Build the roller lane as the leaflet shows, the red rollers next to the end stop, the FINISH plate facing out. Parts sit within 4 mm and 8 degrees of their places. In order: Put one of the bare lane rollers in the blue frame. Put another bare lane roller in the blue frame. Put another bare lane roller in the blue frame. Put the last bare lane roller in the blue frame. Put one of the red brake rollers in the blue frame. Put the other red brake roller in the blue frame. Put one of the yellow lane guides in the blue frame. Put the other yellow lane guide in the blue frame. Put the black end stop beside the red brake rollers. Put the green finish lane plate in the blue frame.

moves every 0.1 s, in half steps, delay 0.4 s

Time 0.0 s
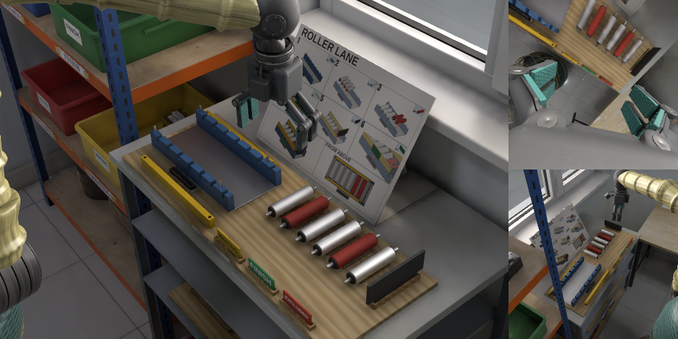C539 R499697521500600500581500442112e381615513

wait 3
Re502490506
Re502484506
R498502501e504478505
Re505476502
Re505472502
Re508470503
Re508466505
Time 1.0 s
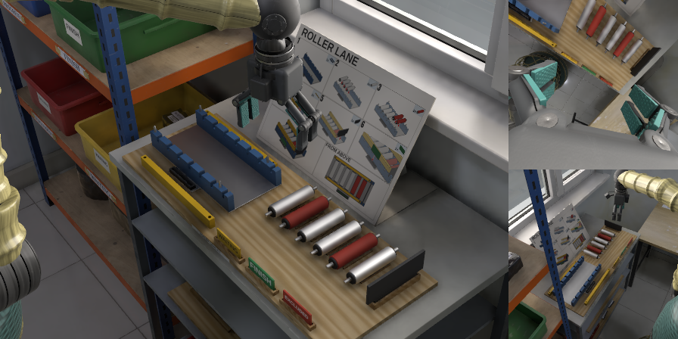C539 R499696521500600500581500442112e382614514

Re510464505
Re512462504
Re512462504
Re512462504
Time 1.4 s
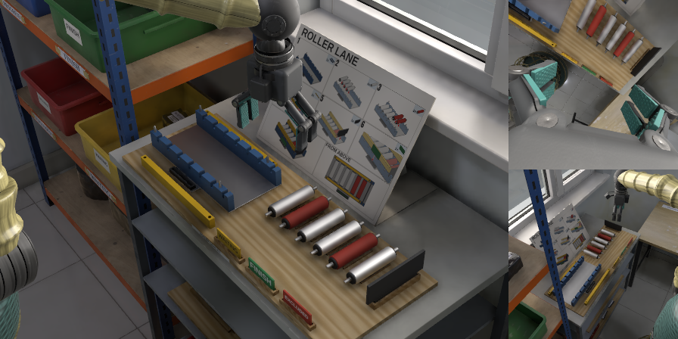C539 R499697521500600500581500442112e383608514

Re515462505
Re515462505
Re515462505
Re515462505
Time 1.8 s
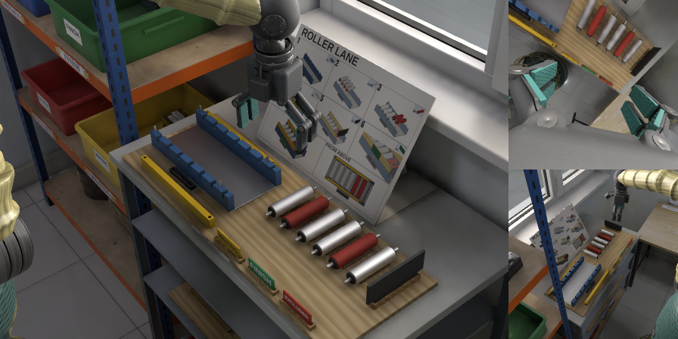C539 R499697521500600500581500442112e385600515

Re517462504
Re517462504
Re519462503
R500498500e519462503
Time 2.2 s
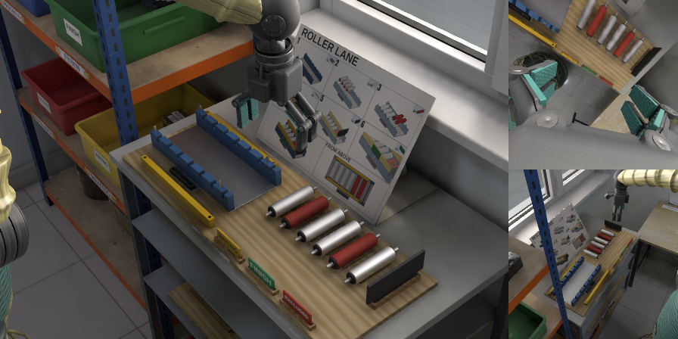C539 R499697521500600500581500442112e389592516

Re517468504
Re512476504
Re510482503
Re507486502
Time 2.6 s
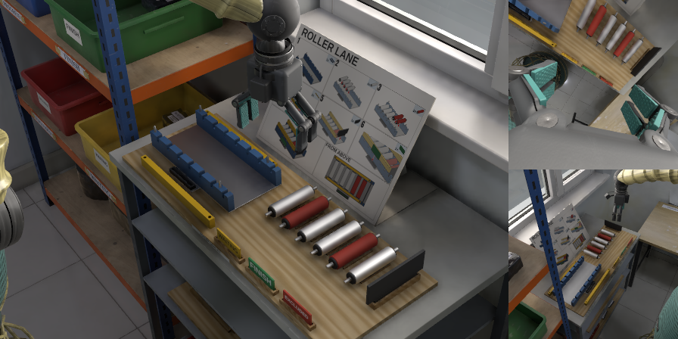C539 R499697521500600500581500442112e393584517

hold
Re502494499
hold
hold
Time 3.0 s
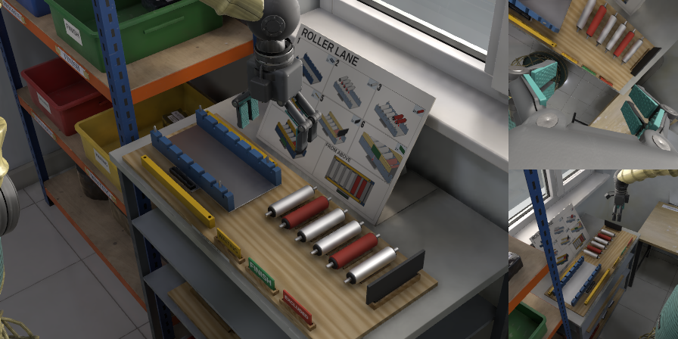C539 R499697521500600500581500442112e396578518

hold
hold
R499514513500500500460e503508531
R500532528500502500460e509520561
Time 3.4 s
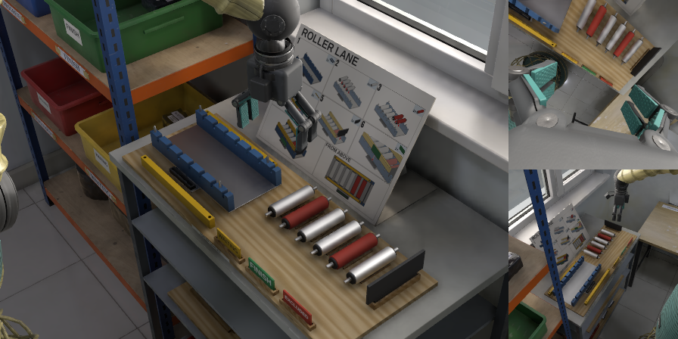C539 R499697521500600500581500442112e396576518

R502556549500508500460e520526567
R502570559500512500460e528530560
R501578562500514500460e533532558
R501580564500516500470e535534557
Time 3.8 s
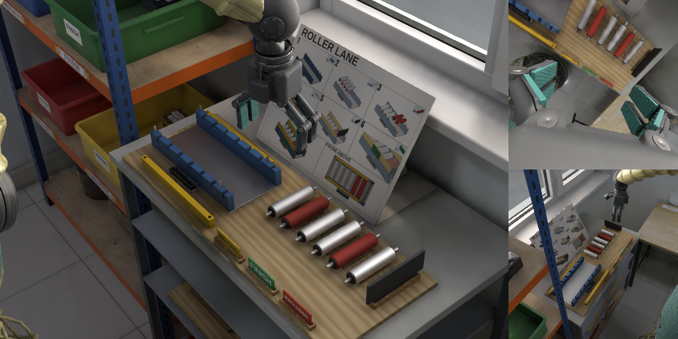C539 R499698522500600500581500442112e397577520

R500582566500516500500e537536556
R502582566502514499500e536540555
R501584562502514499500e537542552
R501586558502516499500e541542544
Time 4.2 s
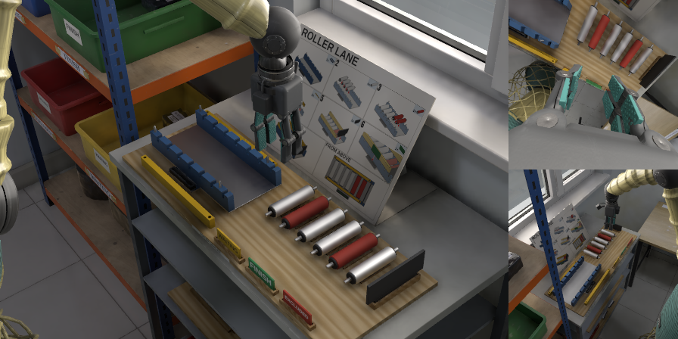C539 R500714535500600500575500434040e402584534

R501590553502516499500e547540533
R501590547502514499500e548540530
R500578532e544536526
R499564520499504498500e537530518
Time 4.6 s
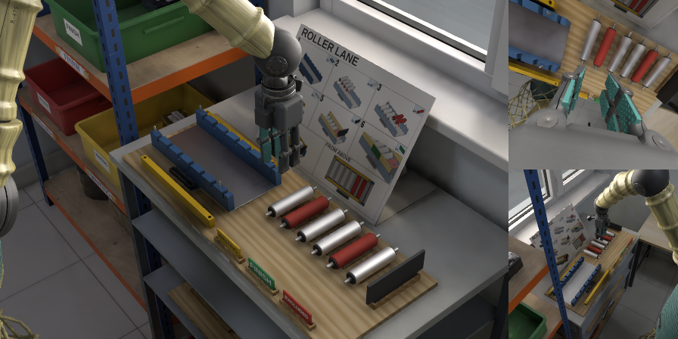C539 R500733549500600500568500426037e411593547

R497546510e529520508
R499528503502500499500e520512501
R500514500e512506498
R500508500
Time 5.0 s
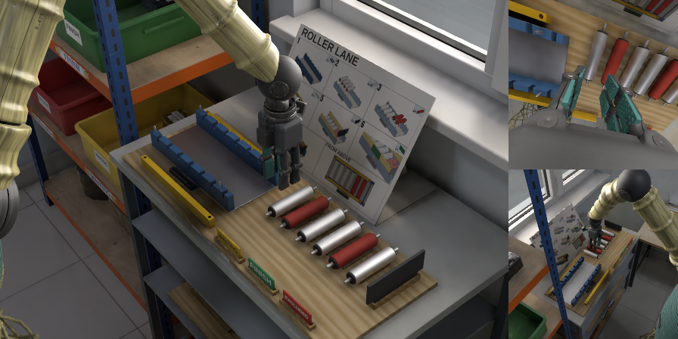C539 R501751557500600500561500421037e420602555

hold
R498502501
hold
hold
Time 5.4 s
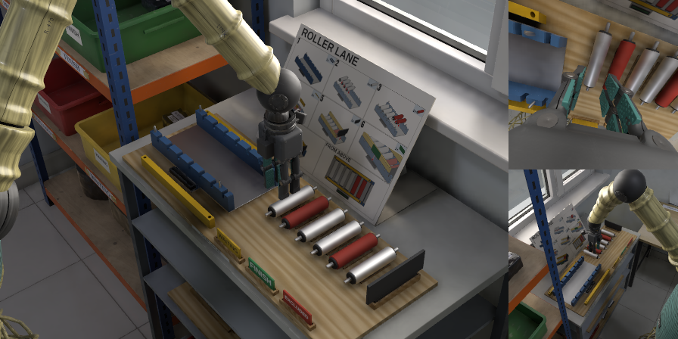C539 R501757558500600500561500421037e425605556

hold
R509510507
R519522516
R523536521
R521542520
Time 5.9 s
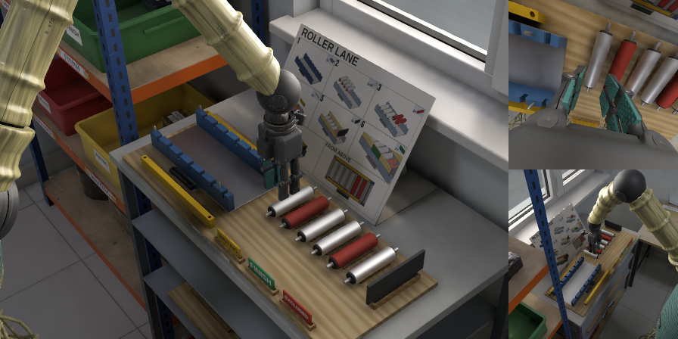C539 R500757558500600500561500421037e426606556

R511540511
R503536503
R500526500
R500518500
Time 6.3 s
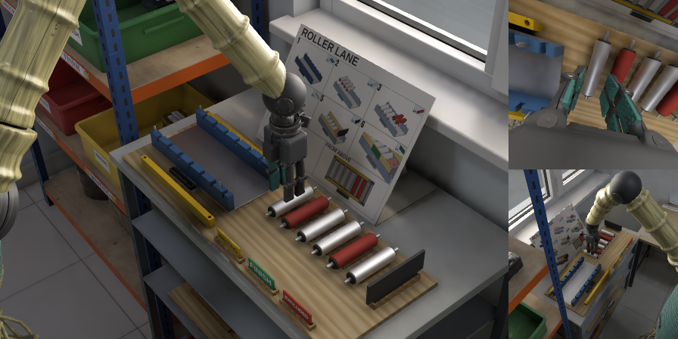C539 R503761560500600500561500421037e430610558

R500508500
R498504501
hold
hold
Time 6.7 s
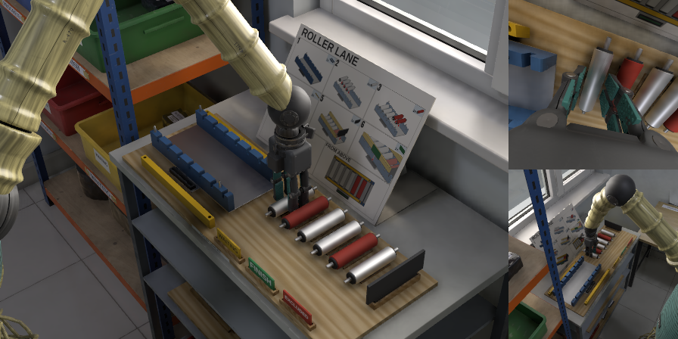C539 R505770562500600500561500421037e435615559

R499500498500500500484
hold
hold
hold
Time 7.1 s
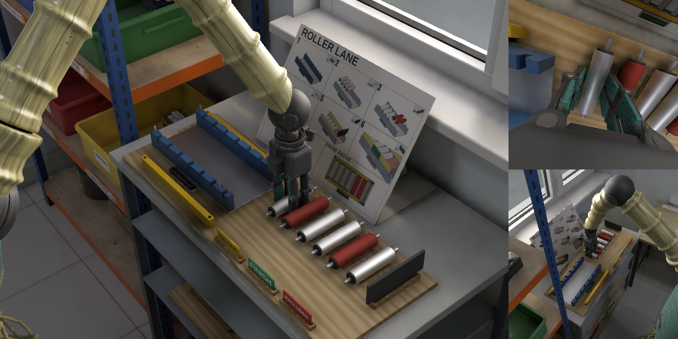C539 R505771563500600500561500421037e436615559

R498498501
R498490501
R498478501
R495460504e470482505
R489446511
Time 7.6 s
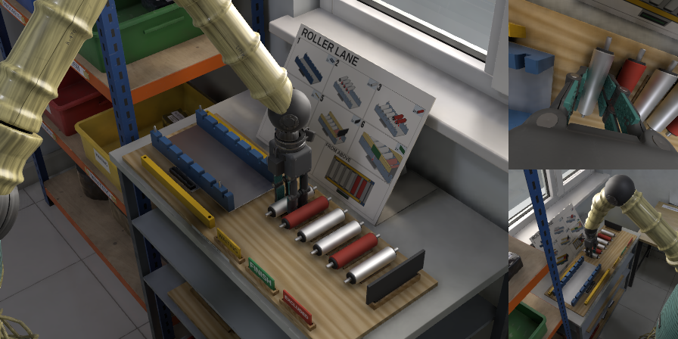C539 R505771562500600500561500421029e436615559

R469436529
R449434550
R433446565
R425462572e408486534
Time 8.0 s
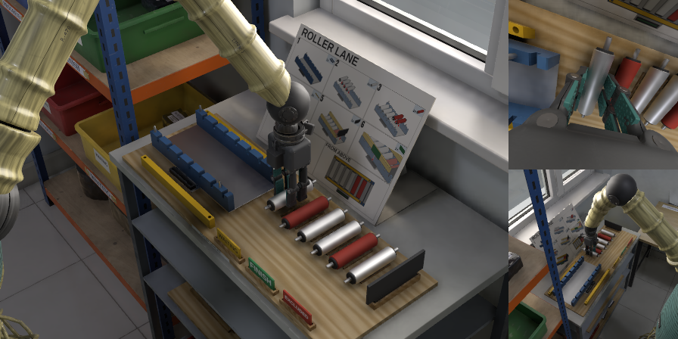C539 R505765563500600500561500421029e433613559

R422478575e411496537
R421486578e428492519
R418488577e457480493
R420488574e466476485
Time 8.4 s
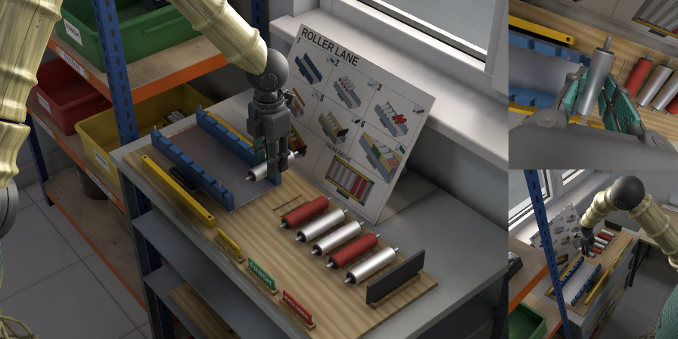C539 R493753574501600500561500421029e417606563

R422488575e474478482
R421490578e483480479
R419488579e488482481
R420488576501498502500e485488489
